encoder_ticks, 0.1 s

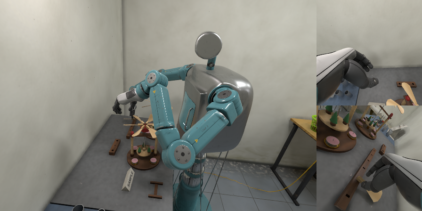R joints 63 55 -98 47 144 -62 -113, 436 -434 63, 0 0 -100, 19 98 0, 10, tips 15 29 125, 15 65 126, 6 43 74. L joints 61 35 -34 128 49 -104 83, 460 131 428, 11 -46 -88, -97 -24 0, 31, tips 15 -23 125, 22 -69 125, 4 -70 125. Torso joints 416. Base. Camera 410 803 784, -13 -89 -44, -99 11 7
2769,2672,932,2581,3682,1344,767,10,15,29,125,15,65,126,6,43,74,2744,2446,1666,3508,2609,861,2989,31,15,-23,125,22,-69,125,4,-70,125,416,0,0,2048

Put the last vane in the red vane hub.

2750,2642,943,2527,3691,1331,745,10,15,30,125,15,65,126,6,43,74,2744,2446,1666,3508,2609,861,2989,32,15,-23,125,22,-70,125,4,-70,125,416,0,0,2048
